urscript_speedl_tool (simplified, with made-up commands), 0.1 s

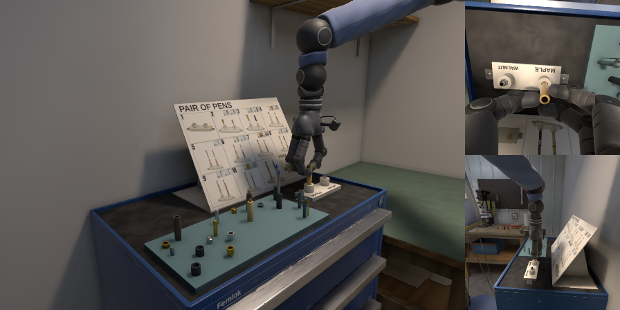R 207 246 797, 0 100 0, -75 0 -66, 3, tips 0 -14 157, 15 18 160, -15 4 155. Base. Camera 312, -1 23 97, 100 2 0

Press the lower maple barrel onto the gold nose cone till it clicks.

speedl(in_tool([0.000, 0.000, 0.000, 0.00, 0.00, 0.00]), a=5)
rq_move(240)
set_thumb([0.000, 0.000, 0.000])
set_index([0.000, -0.009, -0.003])
set_middle([0.000, 0.028, 0.008])
set_base([0.000, 0.000, 0.00])
